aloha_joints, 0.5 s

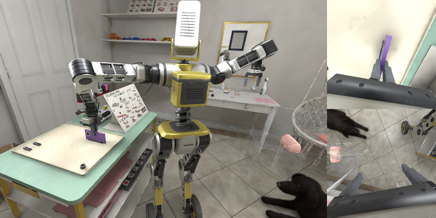R joints 30 129 -54 84 -55 79 143, 192 -649 338, 0 0 -100, 0 100 0, 110. L joints 74 123 -119 116 -102 49 53, 116 520 64, -1 0 -100, 85 -53 -1, 9. Torso joints 442. Base. Camera -748 322 560, 90 -24 -37, -25 -97 4
[1.300, 2.143, -2.075, 2.019, -1.787, 0.856, 0.932, 0.08, 0.521, 2.244, -0.941, 1.458, -0.955, 1.377, 2.498, 1.00, 0.442, 0.000, 0.000, 0.000]

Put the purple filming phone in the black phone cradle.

[1.307, 2.194, -1.994, 2.055, -1.751, 0.943, 0.910, 0.00, 0.520, 2.244, -0.940, 1.455, -0.955, 1.379, 2.497, 1.00, 0.441, 0.000, 0.000, 0.000]
